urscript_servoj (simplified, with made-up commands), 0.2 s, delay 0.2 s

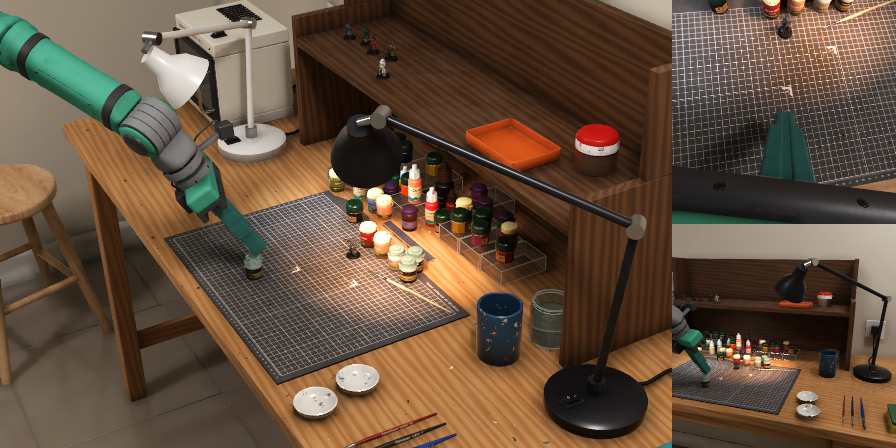R joints -33 89 121 127 138 44 -53, 497 -262 811, 25 -46 -85, -88 -48 -1, 0. Camera -922 -889 1752, 82 28 -51, 30 -95 -5
servoj([-0.5844, 1.5539, 2.1128, 2.2177, 2.4050, 0.7643, -0.9189])
rq_move(255)

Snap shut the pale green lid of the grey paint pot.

servoj([-0.5638, 1.5184, 2.1383, 2.1800, 2.4145, 0.7703, -0.9184])
